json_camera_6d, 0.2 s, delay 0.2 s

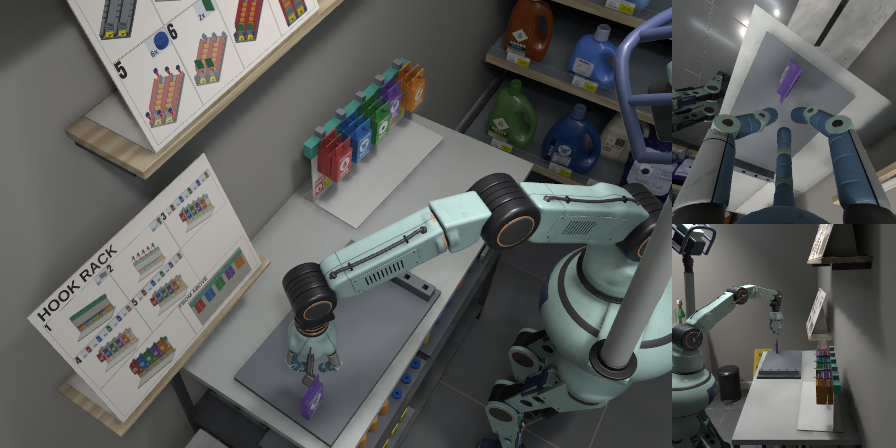R -40 265 1268, 1 61 79, -84 -43 34, 19, tips 0 -17 146, 15 9 147, -15 9 147. Base. Camera 2184, 0 -62 -79
{"arm": {"position": [-0.040, 0.265, 1.268], "rotation": [-0.546, 0.666, -0.509, -0.838, -0.426, 0.341], "gripper": 0.019, "thumb": [0.000, -0.017, 0.146], "index": [0.015, 0.009, 0.147], "middle": [-0.015, 0.009, 0.147]}, "base": [0.000, 0.000, 0.000]}

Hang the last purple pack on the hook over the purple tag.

{"arm": {"position": [-0.042, 0.285, 1.281], "rotation": [-0.547, 0.661, -0.514, -0.837, -0.428, 0.341], "gripper": 0.019, "thumb": [0.000, -0.017, 0.146], "index": [0.015, 0.009, 0.147], "middle": [-0.015, 0.009, 0.147]}, "base": [0.000, 0.000, 0.000]}
